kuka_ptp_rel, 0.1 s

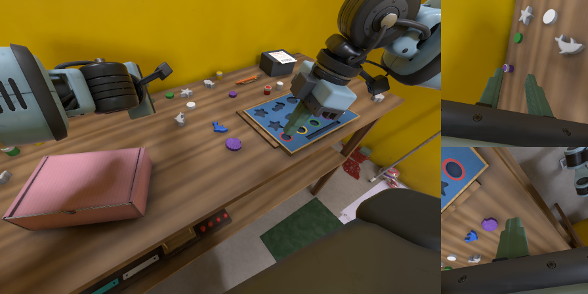R joints 133 73 -80 125 -72 89 -17, 420 -287 142, 8 24 -97, -95 32 0, 0. L joints 138 12 -109 87 47 -52 3, 701 -27 136, 80 -24 -54, -57 -4 -82, 32. Torso joints 306. Base. Head -24 48. Camera 218 -32 405, 61 -27 -74, -41 -91 0

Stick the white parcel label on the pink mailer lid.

R: PTP_REL {A1 -0.04, A2 -0.17, A3 -0.05, A4 -0.16, A5 -0.05, A6 0.00, A7 0.01}
L: PTP_REL {A1 -0.08, A2 0.00, A3 -0.03, A4 -0.18, A5 0.05, A6 0.16, A7 -0.11}
SET_base({forward 3.2, left -13.6, turn_left -0.22})
